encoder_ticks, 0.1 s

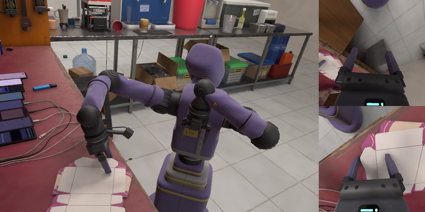R joints -30 124 39 85 136 -82 83, 406 -252 829, -8 34 -94, 94 34 5, 62. L joints 121 13 -64 109 118 -111 105, 277 -7 915, 0 0 -100, 0 100 0, 68. Torso joints 144. Camera 993 -4 1400, -86 -16 -48, -25 96 12
1701,3462,2494,3010,3590,1118,2990,62,3428,2202,1317,3290,3386,786,3241,68,144

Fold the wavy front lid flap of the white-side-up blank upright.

1714,3434,2490,3042,3572,1147,2990,62,3429,2201,1317,3289,3386,786,3240,68,144
